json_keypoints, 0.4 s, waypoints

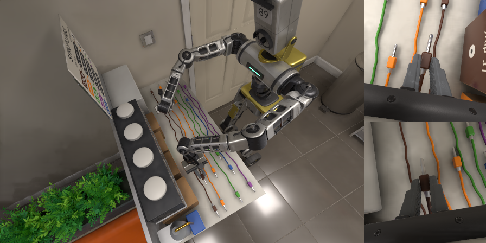R 539 -255 947, -15 -63 -76, -99 8 13, 15. L 563 238 939, -9 51 -86, 99 -4 -13, 15. Base. Camera 660 432 1821, -16 -50 -85, -88 47 -12
{"right": {"points": [557.2, -178.8, 1037.9, 556.2, -256.1, 944.5, 521.8, -253.4, 949.2]}, "left": {"points": [574.5, 177.2, 1041.5, 580.8, 237.2, 936.2, 545.9, 238.7, 940.9]}, "base": [0.0, 0.0, 0.000]}

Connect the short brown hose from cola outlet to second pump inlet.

{"right": {"points": [539.5, -117.2, 1090.1, 557.8, -192.6, 998.0, 538.1, -195.4, 998.5]}, "left": {"points": [558.9, 175.3, 1074.5, 574.5, 233.6, 970.3, 555.3, 238.6, 972.1]}}
